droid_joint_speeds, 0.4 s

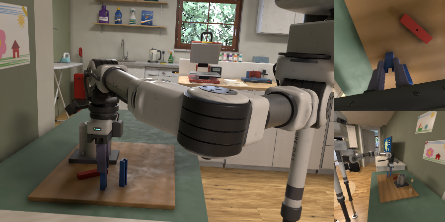R joints -43 91 85 113 87 94 123, 681 -107 75, 0 0 -100, -23 -97 0, 18. Torso joints 631. Base. Camera 671 621 372, -19 -96 -21, -98 18 5

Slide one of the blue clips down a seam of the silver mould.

[0.28, 0.18, -0.22, -0.25, -0.22, 0.17, -0.09, 1.00, -0.006, 0.000, 0.000, 0.000]
